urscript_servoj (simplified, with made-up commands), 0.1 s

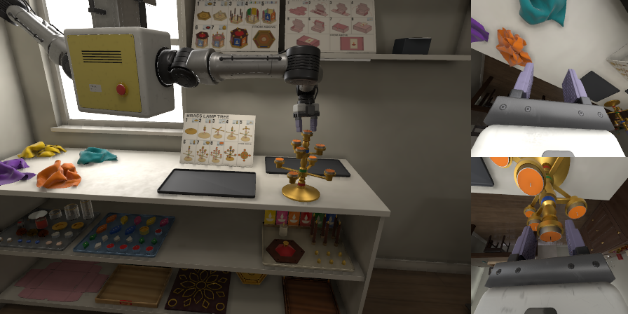R joints 45 95 -60 101 85 -88 158, 324 -625 298, -23 -13 -97, 50 -87 0, 52. L joints 7 126 -30 134 106 -52 -117, 290 460 382, 0 0 -100, 60 -80 0, 52. Torso joints 580. Base. Camera -802 -692 570, 89 30 -35, 32 -95 1
right: servoj([0.7773, 1.6537, -1.0456, 1.7605, 1.4754, -1.5415, 2.7622])
right: rq_move(114)
left: servoj([0.1304, 2.2005, -0.5290, 2.3323, 1.8508, -0.9070, -2.0414])
left: rq_move(113)
set_torso([0.580])
set_base([0.000, 0.000, 0.0000])

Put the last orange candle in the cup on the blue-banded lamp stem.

right: servoj([0.7827, 1.6560, -1.0375, 1.7706, 1.4787, -1.5550, 2.7688])
set_base([0.000, 0.000, 0.0001])
